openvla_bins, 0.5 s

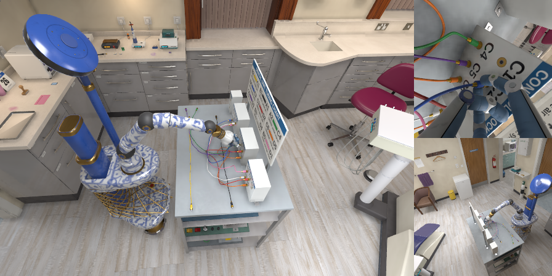R 193 40 1236, 72 40 57, 68 -53 -50, 18, tips 0 28 101, 11 -3 143, -11 -4 143. Base. Camera 1968, 2 -66 -75

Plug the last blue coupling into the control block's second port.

133 127 128 128 128 128 9 128 128 128 128 128 128 128 128 128 128 128 128
